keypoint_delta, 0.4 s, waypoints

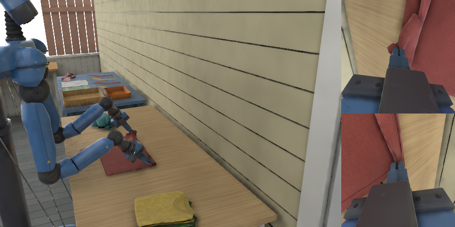R -130 727 1372, 66 70 27, 65 -71 26, 4. L -257 675 1664, 52 83 21, -77 56 -31, 2. Base. Camera 753, -1 33 95, 100 3 0

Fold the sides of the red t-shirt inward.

R500500500503497501497503499 L549488521482509491484513492 B500500500
